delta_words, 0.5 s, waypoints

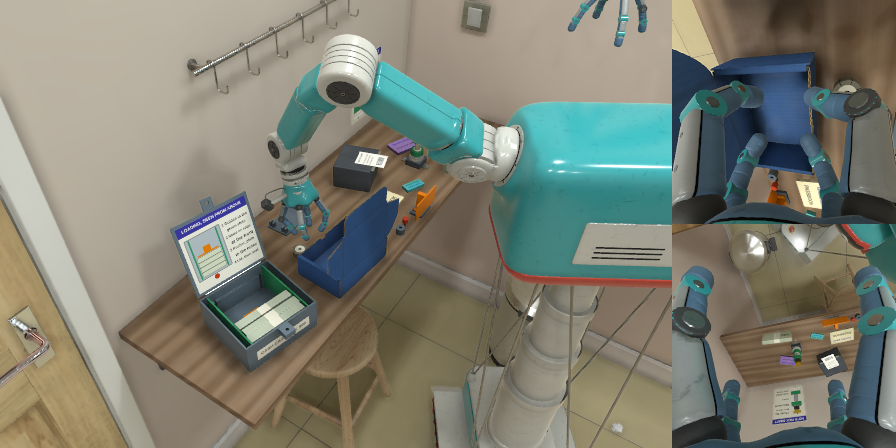R 572 475 1165, 0 100 0, -100 0 4, 126, tips 0 -73 123, 72 0 123, 0 72 123, -72 0 123. L -69 872 970, 17 96 -20, -98 18 1, 48, tips 0 30 123, 30 0 123, 0 -31 123, -30 0 123. Base. Camera 1011, 0 66 75, 100 0 0

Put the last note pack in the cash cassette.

R right 0 L right 113 up 2 away 165 tipaway 4 ccw 2 tipleft 4 close 1t500500500i500500500m500500500r501500500 B500500500
